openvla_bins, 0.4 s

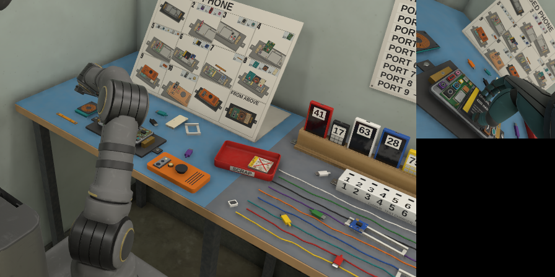R -243 -48 1374, -3 83 56, 63 -42 66, 38, tips 11 14 104, 19 66 105, 3 62 105. Base. Camera 804, 7 -82 -56

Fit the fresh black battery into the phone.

127 132 131 128 128 128 73 128 128 128 128 128 128 128 128 128 128 128 128
